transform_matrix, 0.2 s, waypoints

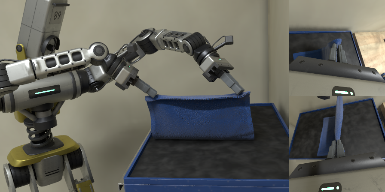R 493 230 1133, 44 62 -66, 80 -59 -2, 4. L 681 410 1132, 75 12 -65, 34 -91 22, 5. Camera 1356 -325 1364, -83 51 -23, 54 84 -10
right matrix: 0.404 0.804 0.436 0.493 0.517 -0.594 0.617 0.230 0.755 -0.024 -0.655 1.133; gripper: 0.004
left matrix: 0.570 0.340 0.748 0.681 0.384 -0.915 0.124 0.410 0.726 0.217 -0.652 1.132; gripper: 0.005

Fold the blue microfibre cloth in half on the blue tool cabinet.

right matrix: 0.431 0.803 0.413 0.474 0.498 -0.593 0.633 0.251 0.753 -0.067 -0.655 1.104; gripper: 0.007
left matrix: 0.592 0.346 0.728 0.662 0.361 -0.921 0.145 0.429 0.720 0.177 -0.671 1.103; gripper: 0.006
